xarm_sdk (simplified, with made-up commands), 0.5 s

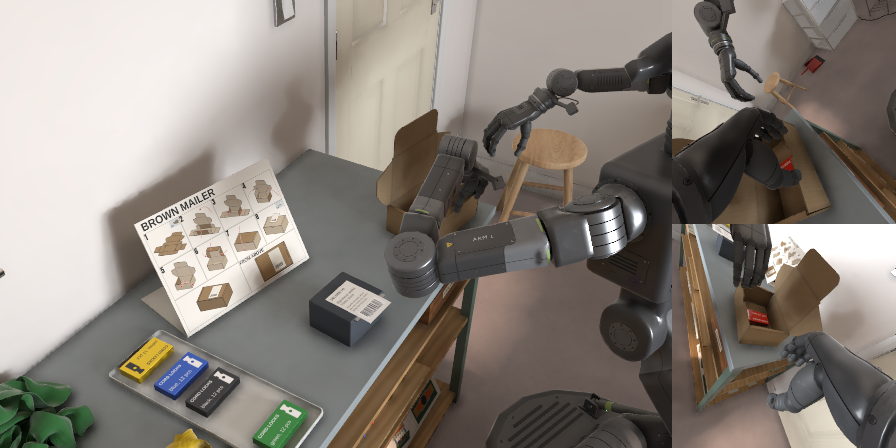R 518 -129 910, 7 16 -99, 41 90 17, 61, tips 15 9 125, 22 85 125, 3 84 125, -13 85 122, -28 87 109. L 422 116 908, 21 -1 -98, -18 98 -5, 61, tips 15 -9 124, 21 -85 126, 4 -84 126, -13 -85 122, -28 -87 109. Base. Camera -459 1198 1831, 64 -50 -59, -61 -79 0
right.set_servo_cartesian([518.4, -129.3, 910.1, 170.2, -0.1, 155.8])
right.set_gripper_position(536)
right.move_thumb(15.1, 9.0, 124.7)
right.move_index(21.5, 84.6, 125.2)
right.move_middle(3.5, 84.5, 125.2)
right.move_ring(-12.7, 84.8, 122.0)
right.move_little(-27.6, 86.5, 108.9)
left.set_servo_cartesian([422.4, 115.7, 907.6, -177.1, 11.8, -169.0])
left.set_gripper_position(538)
left.move_thumb(15.3, -8.6, 124.5)
left.move_index(21.4, -84.6, 125.9)
left.move_middle(4.4, -84.1, 125.7)
left.move_ring(-12.7, -85.0, 121.6)
left.move_little(-27.7, -86.9, 109.3)
base.move(0.0, 0.0, 0.0)

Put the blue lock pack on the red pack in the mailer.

right.set_servo_cartesian([517.7, -130.5, 910.7, 170.0, -0.2, 155.7])
right.move_thumb(15.2, 9.1, 124.7)
right.move_index(21.5, 84.8, 125.2)
right.move_middle(3.5, 84.6, 125.2)
right.move_ring(-12.7, 85.0, 122.0)
right.move_little(-27.3, 86.4, 108.9)
left.set_servo_cartesian([421.8, 114.4, 908.2, -177.2, 11.8, -169.0])
left.set_gripper_position(537)
left.move_thumb(15.2, -8.9, 124.5)
left.move_index(21.4, -85.4, 125.9)
left.move_middle(4.4, -84.8, 125.7)
left.move_ring(-12.8, -84.9, 121.6)
left.move_little(-27.6, -86.9, 109.3)
base.move(-11.4, 49.0, -1.2)
